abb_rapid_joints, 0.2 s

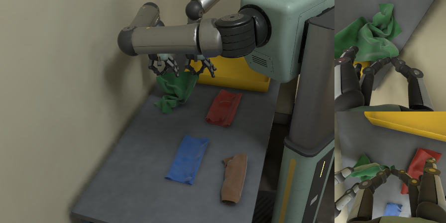R joints 96 3 -112 96 -72 -2 -43, 480 10 146, 10 -8 -99, -70 -71 -1, 0, tips 0 -8 145, 23 86 142, 0 9 147, -23 78 145. L joints 79 31 -85 88 -80 -12 13, 587 133 156, 12 -9 -99, 66 75 1, 0, tips 0 11 146, 23 -77 145, 0 -6 148, -23 -78 145. Torso joints 822. Base. Camera -532 969 998, 63 -48 -61, -65 -76 -7
T_ROB_R: MoveAbsJ [96.0,3.2,-112.4,96.0,-72.3,-2.2,-42.9], vmax, fine, tool0;
T_ROB_R: g_MoveTo 0.0;
T_ROB_R: Set_thumb [0.0,-7.8,145.4];
T_ROB_R: Set_index [23.0,85.6,142.2];
T_ROB_R: Set_middle [0.0,9.0,147.2];
T_ROB_R: Set_ring [-23.0,77.8,145.0];
T_ROB_L: MoveAbsJ [78.7,31.0,-85.5,87.8,-79.6,-12.4,13.1], vmax, fine, tool0;
T_ROB_L: g_MoveTo 0.0;
T_ROB_L: Set_thumb [0.0,11.1,145.8];
T_ROB_L: Set_index [23.0,-77.1,144.7];
T_ROB_L: Set_middle [0.0,-5.7,147.7];
T_ROB_L: Set_ring [-23.0,-78.1,145.2];
Set_torso [821.9];
Set_base [0.0,0.0,0.0];

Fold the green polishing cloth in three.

T_ROB_R: MoveAbsJ [100.6,0.1,-115.0,96.2,-70.5,0.0,-46.5], vmax, fine, tool0;
T_ROB_R: Set_thumb [0.0,10.2,136.3];
T_ROB_R: Set_index [23.0,88.3,140.5];
T_ROB_R: Set_middle [0.0,-18.9,132.2];
T_ROB_R: Set_ring [-23.0,77.9,144.9];
T_ROB_L: MoveAbsJ [78.5,36.1,-83.3,94.3,-79.8,-13.8,19.9], vmax, fine, tool0;
T_ROB_L: Set_thumb [0.0,-8.9,135.8];
T_ROB_L: Set_index [23.0,-77.2,144.6];
T_ROB_L: Set_middle [0.0,23.2,130.7];
T_ROB_L: Set_ring [-23.0,-78.4,145.2];
Set_base [0.1,0.0,0.0];
